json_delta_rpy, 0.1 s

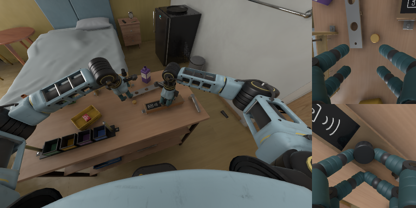R 482 -130 53, 0 0 -100, 77 -64 0, 20, tips 18 -18 130, 19 18 131, -19 5 126, -19 -4 126. L 517 93 150, 42 -13 -90, -90 -21 -38, 41, tips 19 28 131, 19 -28 131, -19 -28 131, -19 28 131. Base. Camera 124 -11 568, 57 -8 -82, -14 -99 0

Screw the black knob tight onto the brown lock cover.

{"right": {"position": {"x": -1.5, "y": 3.7, "z": 0.0}, "rotation": {"roll": 0.2, "pitch": -0.1, "yaw": -11.0}, "grip": 0.04}, "left": {"grip": 0.37}}
